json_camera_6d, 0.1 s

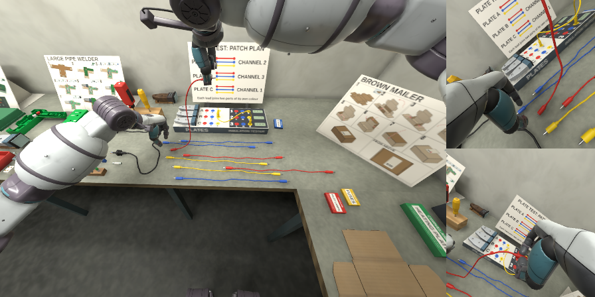R -46 -220 481, 5 58 81, 3 -81 58, 0, tips 23 44 132, 28 68 136, 9 56 79. L -280 -42 688, -2 65 76, -25 73 -63, 15, tips 21 -33 153, 23 -82 155, 8 -54 93. Base. Camera 1354, 0 -63 -78
{"right": {"position": [-0.046, -0.220, 0.481], "rotation": [-0.998, 0.004, 0.059, 0.031, -0.812, 0.583], "gripper": 0.000, "thumb": [0.023, 0.044, 0.132], "index": [0.028, 0.068, 0.136], "middle": [0.009, 0.056, 0.079]}, "left": {"position": [-0.280, -0.042, 0.688], "rotation": [0.969, 0.200, -0.147, -0.247, 0.733, -0.633], "gripper": 0.015, "thumb": [0.021, -0.033, 0.153], "index": [0.023, -0.082, 0.155], "middle": [0.008, -0.054, 0.093]}, "base": [0.000, 0.000, 0.000]}

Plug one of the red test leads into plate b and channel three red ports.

{"right": {"position": [-0.062, -0.231, 0.469], "rotation": [-0.998, 0.003, 0.059, 0.032, -0.813, 0.582], "gripper": 0.000, "thumb": [0.026, 0.056, 0.127], "index": [0.030, 0.055, 0.128], "middle": [0.009, 0.056, 0.079]}, "left": {"position": [-0.279, -0.041, 0.689], "rotation": [0.969, 0.200, -0.148, -0.248, 0.734, -0.633], "gripper": 0.015, "thumb": [0.021, -0.033, 0.153], "index": [0.023, -0.083, 0.155], "middle": [0.008, -0.054, 0.093]}, "base": [0.000, 0.000, 0.000]}
